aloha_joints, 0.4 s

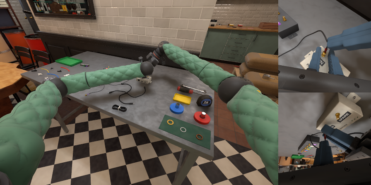R joints 85 4 -76 51 115 -77 -78, 952 227 88, -21 64 -74, -87 -46 -15, 0. L joints 75 42 -77 103 -155 87 82, 941 234 47, 76 32 -57, 40 -92 1, 18. Torso joints 569. Camera 150 28 464, 77 23 -59, 28 -96 0
[1.316, 0.726, -1.352, 1.791, -2.712, 1.511, 1.435, 0.17, 1.480, 0.062, -1.326, 0.887, 2.002, -1.345, -1.355, 0.00, 0.569]

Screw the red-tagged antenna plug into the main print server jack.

[1.316, 0.724, -1.353, 1.788, -2.712, 1.511, 1.432, 0.00, 1.480, 0.060, -1.325, 0.882, 2.001, -1.348, -1.359, 0.00, 0.569]
